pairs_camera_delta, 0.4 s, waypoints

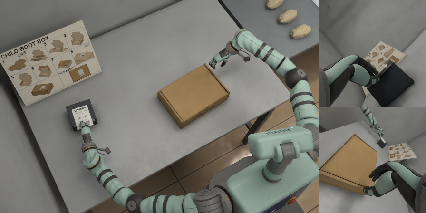R 284 -197 1793, -1 42 91, -97 22 -12, 26, tips 13 20 105, 18 59 106, 4 59 105. L -348 90 1722, -29 -36 89, 21 88 42, 1, tips 13 -32 104, 18 -44 106, 3 -45 106. Base. Camera 1696, 3 -42 -91

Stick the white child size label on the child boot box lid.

R: position x=+0 y=+0 z=-1 grip=-1 thumb thumb_x=+0 thumb_y=+0 thumb_z=+0 middle middle_x=+0 middle_y=+0 middle_z=+0 | L: position x=+11 y=+9 z=-46 rotation rx=-0.1 ry=+0.0 rz=+0.0 grip=-1 thumb thumb_x=+1 thumb_y=-9 thumb_z=-3 index index_x=-1 index_y=+9 index_z=-3 middle middle_x=+0 middle_y=+5 middle_z=-2 | base forward=+0 left=+0 turn_left=+0.0
